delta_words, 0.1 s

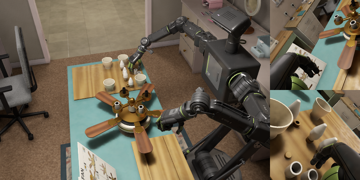R -40 1175 1696, -1 100 0, -86 0 -51, 41, tips 15 19 124, 23 75 126, 7 75 125, -10 40 66, -21 39 60. L 117 852 785, 0 100 0, 92 0 -39, 49, tips 15 -15 124, 24 -78 125, 6 -79 126, -9 -40 66, -22 -39 60. Base. Camera 1220, -2 63 78, 100 4 0

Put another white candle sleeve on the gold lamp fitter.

R down 4t500500500i500500500m500501500r500500500l500500500 L right 0 tipaway 0 open 1t500501500i500500500m500499500r500500500l500500499 B500500500
